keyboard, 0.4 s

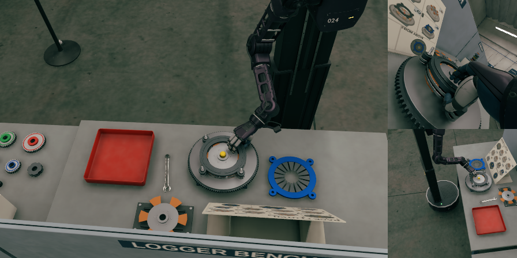R 87 1244 783, -31 91 -28, -78 -42 -47, 40, tips 15 16 92, 17 69 105, 3 69 105, -10 69 102, -18 32 46. Base. Camera 2170, -6 81 58, 100 7 0

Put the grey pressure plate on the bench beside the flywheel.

> r6 s1 i1 l2 x3
